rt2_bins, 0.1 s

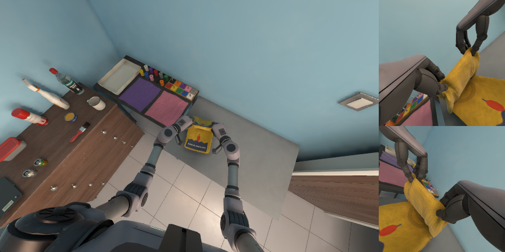R 527 -59 206, 38 26 -89, 75 47 45, 2, tips 16 42 123, 21 59 127, 5 58 126, -11 50 122, -29 50 110. L 525 79 207, 38 -24 -89, -76 46 -45, 1, tips 17 -42 124, 21 -59 127, 5 -57 126, -11 -50 122, -29 -50 109. Base. Camera 214 14 991, 35 9 -93, 25 -97 0

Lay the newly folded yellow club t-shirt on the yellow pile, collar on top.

0 124 128 126 128 128 128 255 128 128 128 128 128 128 128 128 128 128 128 128 128 128 128 124 128 125 129 126 127 255 128 128 128 128 128 128 128 128 128 128 128 128 128 128 128 128 128 128
